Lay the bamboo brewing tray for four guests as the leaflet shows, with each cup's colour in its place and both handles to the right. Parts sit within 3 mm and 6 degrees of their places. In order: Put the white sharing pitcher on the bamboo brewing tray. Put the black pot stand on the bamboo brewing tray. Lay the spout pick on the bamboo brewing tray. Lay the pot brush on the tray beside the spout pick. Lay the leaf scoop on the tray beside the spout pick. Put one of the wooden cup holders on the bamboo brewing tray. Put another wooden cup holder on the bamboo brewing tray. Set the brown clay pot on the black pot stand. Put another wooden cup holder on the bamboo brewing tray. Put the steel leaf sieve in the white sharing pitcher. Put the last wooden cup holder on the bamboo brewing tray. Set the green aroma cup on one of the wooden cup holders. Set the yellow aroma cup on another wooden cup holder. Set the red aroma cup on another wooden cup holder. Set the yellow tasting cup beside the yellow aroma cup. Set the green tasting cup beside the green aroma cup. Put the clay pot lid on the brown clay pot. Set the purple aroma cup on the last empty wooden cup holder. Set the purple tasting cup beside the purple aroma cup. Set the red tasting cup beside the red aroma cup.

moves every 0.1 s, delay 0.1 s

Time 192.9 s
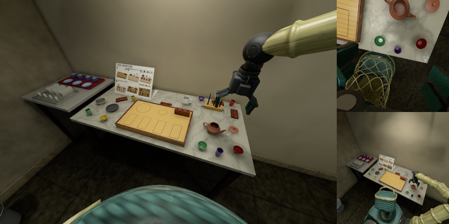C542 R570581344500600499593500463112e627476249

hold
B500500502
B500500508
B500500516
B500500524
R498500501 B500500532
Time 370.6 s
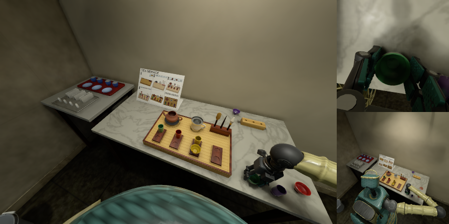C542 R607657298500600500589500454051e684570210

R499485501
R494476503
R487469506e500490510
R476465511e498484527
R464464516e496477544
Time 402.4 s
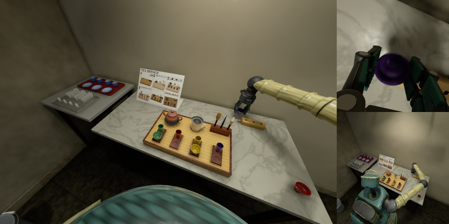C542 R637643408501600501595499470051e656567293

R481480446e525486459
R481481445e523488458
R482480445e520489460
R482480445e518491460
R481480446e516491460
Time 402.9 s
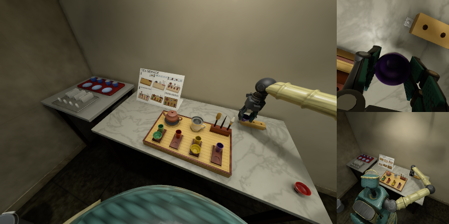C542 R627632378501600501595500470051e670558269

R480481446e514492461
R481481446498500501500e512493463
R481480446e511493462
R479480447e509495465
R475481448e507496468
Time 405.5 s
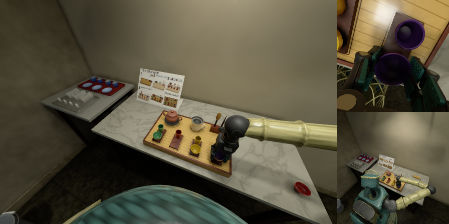C542 R566642319500600499595500470051e671556266

R500508500
R500509500
R500508500
hold
R499501500
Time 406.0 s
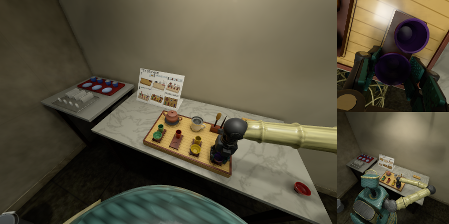C542 R567646319500600499595500470051e671557267

hold
hold
R500500500500500500516
hold
hold
hold
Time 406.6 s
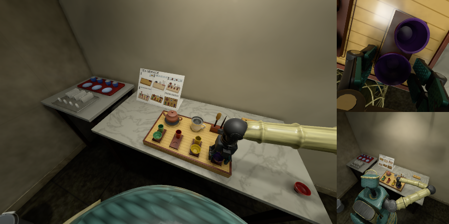C542 R567646319500600499595500470067e671557267

hold
hold
R499493500e501500498
R499484500e500496497
R500475500e499487495
R500469500e500483493
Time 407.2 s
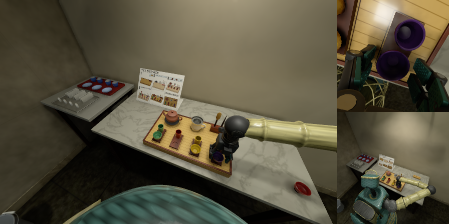C542 R566641319500600499595500470067e671556266

R499473500e499486495
R499482500e499491497
R500491500
hold
hold
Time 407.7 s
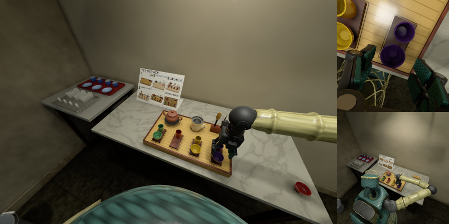C542 R567630319500600500595500470067e671550263

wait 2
R499500501 B500500498
B500500488
R499500500 B500500472
R501500498 B500500457
B500500450
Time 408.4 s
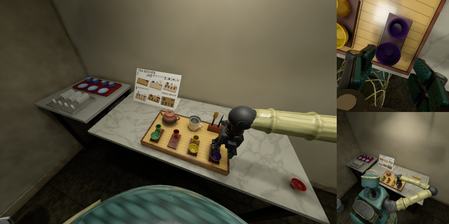C542 R567630320500600499595500470067e671550264

B500500453
B500500465
B500500482
R498500501
hold
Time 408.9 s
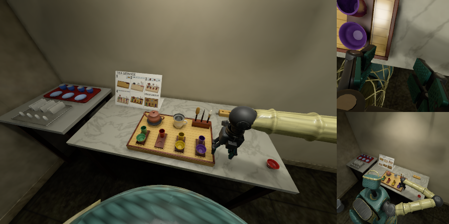C542 R567630320500600500595500470067e671550264

hold
hold
R502495500500500500507
R506490500
R516488499
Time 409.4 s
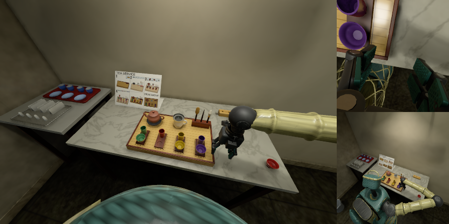C542 R567629320500600499595500470068e671549263

R528490498e514504468
R541494497e517511458
R550499497e517511451
R554502497e515513449
R556505496e514517448
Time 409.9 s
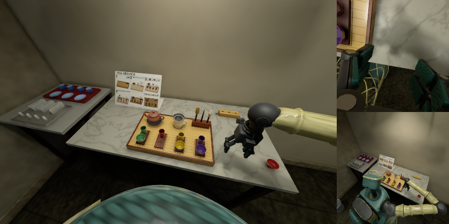C542 R584626319499600500596501470074e678552244

R556509496e510518453
R556513497e508517456
R555515497e505517461
R554517496500499499500
R552519496
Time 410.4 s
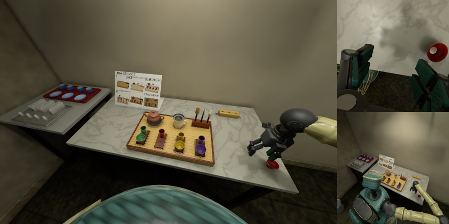C542 R616631317499600499596501470074e683562218

R548520497
R539520498
R530519499
R518515500
R508512500
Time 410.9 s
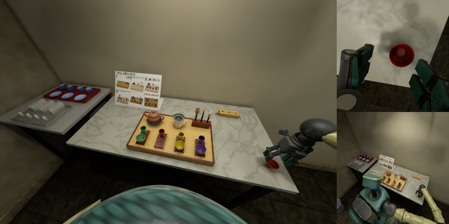C542 R639642315499600499596501471074e684568205

R502507500
hold
hold
R499499501
hold
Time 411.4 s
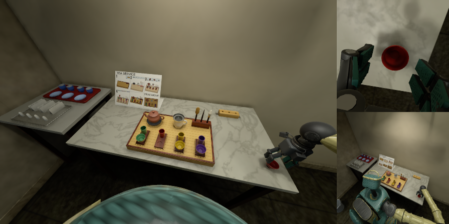C542 R642646315500600499596500471074e684569204

R500503501
R502509500
R503516500e500507502
R502521500e501508501
R500521500e500506504
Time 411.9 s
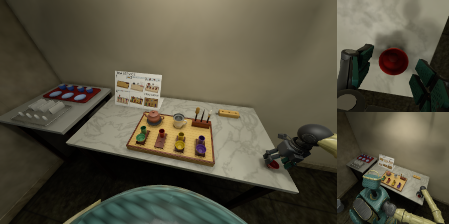C542 R643651315500600499596500471074e684570205

R499516500
R500509500
hold
hold
hold
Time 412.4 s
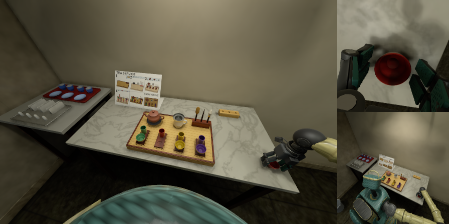C542 R643656315500600499596500471074e684571206

R499500500500500500470
hold
hold
hold
hold
hold
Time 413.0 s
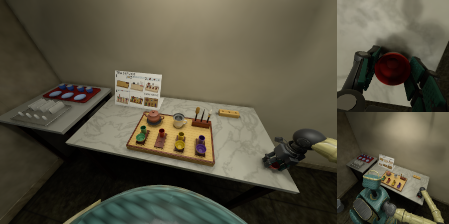C542 R643656315500600499596500471052e684571206

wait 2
R499492500
R497485501
R488479503
R476475504
R460475507e500490522
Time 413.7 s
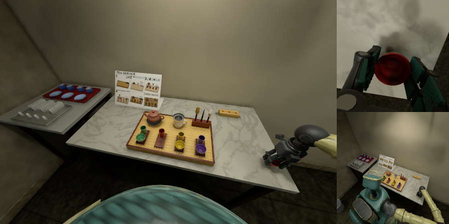C542 R639649316500600500596500471052e684569206

R448478510e500488532
R442482511e498487541
R439483511e496485545
R439483511e494484548
R439483511e490484552
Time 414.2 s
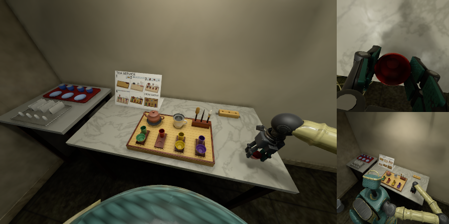C542 R610639321500600500596499471052e683563225

R439484512e487482554
R439485512e483481556
R438485512e478482559
R438486511e474482559
R438487512e470484559
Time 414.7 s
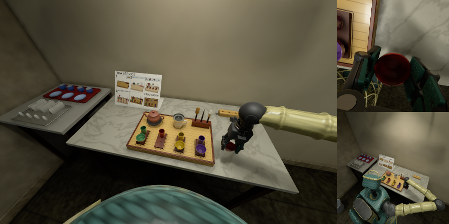C542 R576630327500600499596499471052e675553256

R438488512e468485557
R438490512e462486557
R437491512e459486555
R437491512e455488553
R437492512e453490550
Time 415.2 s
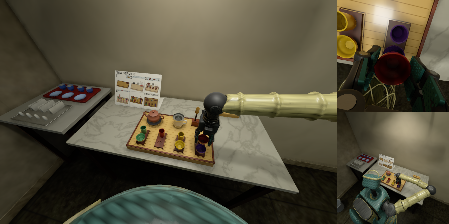C542 R542624333500600499596499471052e655543288

R437493511e450492547
R437494512e448493544
R437498512e446495541
R438503512e446499538
R442515512e447506535
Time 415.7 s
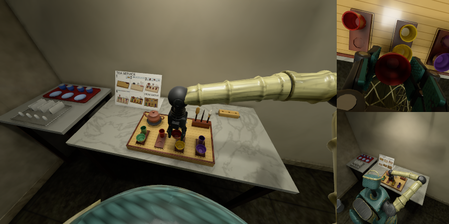C542 R508622339500600499596499471052e626538314

R449526510e452514531
R465533507e465520523
R480534505e479519515
R491528502501500501500e490516509
R497519501e495512505
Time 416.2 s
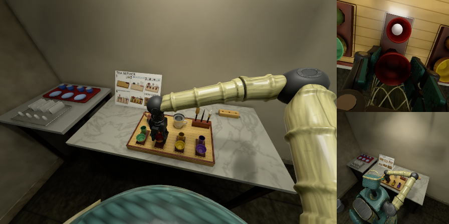C542 R488637343500600499596499471052e604545328

R499510501
hold
hold
hold
R501500500
hold
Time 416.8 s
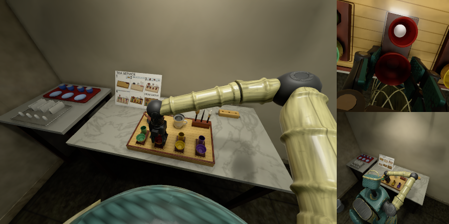C542 R487641343500600500596500471052e603549330

R502500500
hold
hold
hold
R500503500
R500507500
